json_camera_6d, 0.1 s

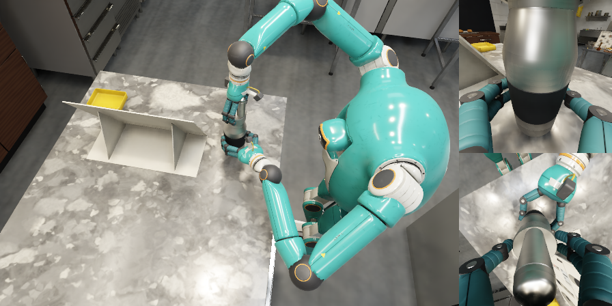R 24 -134 1046, -3 57 82, -51 70 -50, 66, tips 0 -43 145, 12 39 146, -12 41 147. L 19 -58 1153, -47 -56 68, 88 -38 29, 71, tips 0 46 145, 12 -42 147, -12 -41 146. Base. Camera 1912, 2 -57 -82
{"right": {"position": [0.024, -0.134, 1.046], "rotation": [0.859, 0.433, -0.273, -0.511, 0.696, -0.504], "gripper": 0.066, "thumb": [0.000, -0.043, 0.145], "index": [0.012, 0.039, 0.146], "middle": [-0.012, 0.041, 0.147]}, "left": {"position": [0.019, -0.058, 1.153], "rotation": [-0.100, -0.737, -0.668, 0.876, -0.384, 0.292], "gripper": 0.071, "thumb": [0.000, 0.046, 0.145], "index": [0.012, -0.042, 0.147], "middle": [-0.012, -0.041, 0.146]}, "base": [0.000, 0.000, 0.000]}

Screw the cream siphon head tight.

{"right": {"position": [0.023, -0.135, 1.044], "rotation": [0.935, 0.307, -0.176, -0.352, 0.758, -0.548], "gripper": 0.078, "thumb": [0.000, -0.049, 0.145], "index": [0.012, 0.048, 0.147], "middle": [-0.012, 0.047, 0.147]}, "left": {"position": [0.020, -0.059, 1.153], "rotation": [-0.097, -0.736, -0.670, 0.876, -0.382, 0.294], "gripper": 0.056, "thumb": [0.000, 0.009, 0.137], "index": [0.012, -0.011, 0.140], "middle": [-0.012, -0.010, 0.140]}, "base": [0.000, 0.000, 0.000]}
